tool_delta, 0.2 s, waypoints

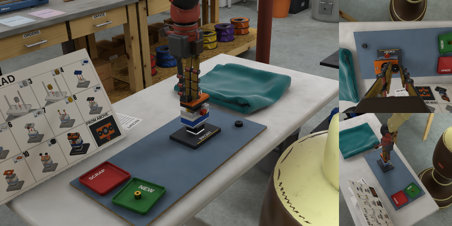R 25 468 987, -1 100 0, -67 0 -75, 23. Camera 631, -3 47 88, 100 6 0

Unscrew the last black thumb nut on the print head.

R500500500500500479494
